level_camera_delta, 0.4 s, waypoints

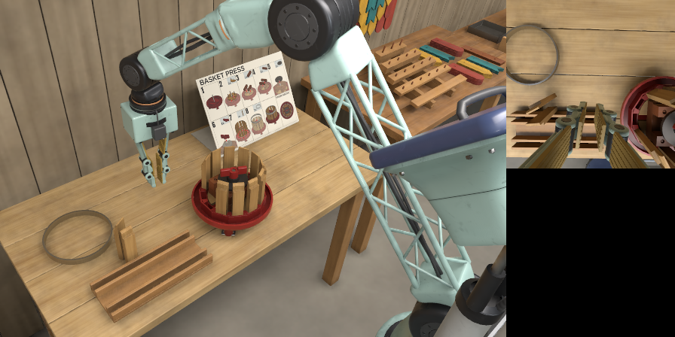R -221 867 975, 1 100 1, 83 -1 56, 17. Base. Camera 1096, 4 64 76, 100 -6 0

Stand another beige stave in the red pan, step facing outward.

R446512441499567501500 B500500500
